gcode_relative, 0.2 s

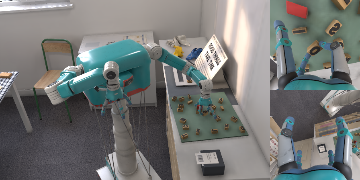R 446 -184 441, -1 0 -100, 0 100 0, 126, tips 0 -73 123, 72 0 123, 0 72 123, -72 0 123. L 365 458 58, 6 1 -100, -7 100 0, 35, tips 0 24 124, 90 0 114, 0 -25 123, -91 0 112. Base. Camera 1437 -546 1288, -74 35 -58, 47 88 -8

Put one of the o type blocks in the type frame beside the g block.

T2 G91 G1 X-0.5 Y0.1 Z6.0 A0.0 B0.0 C0.0 S19.9
